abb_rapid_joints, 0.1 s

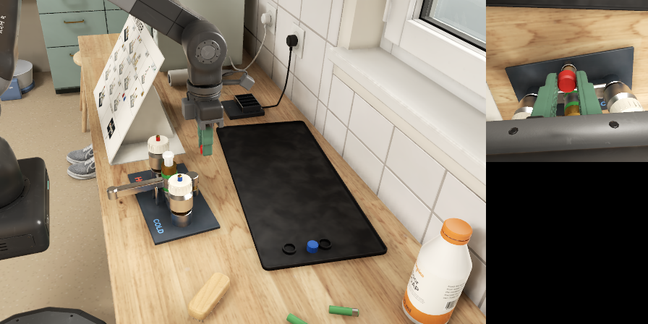R joints 4 33 92 0 55 -4, 516 -96 132, 0 0 -100, 0 -100 0, 21. Torso joints 542. Base. Camera 299 -918 670, 29 78 -56, 95 -32 4
MoveAbsJ [3.8,32.8,91.6,-0.2,55.3,-3.8], vmax, fine, tool0;
g_MoveTo 20.9;
Set_torso [541.6];
Set_base [0.0,0.0,0.0];

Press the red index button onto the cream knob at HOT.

MoveAbsJ [-0.5,26.9,98.6,-0.2,54.2,-2.6], vmax, fine, tool0;
g_MoveTo 0.2;
Set_base [0.1,0.0,0.0];
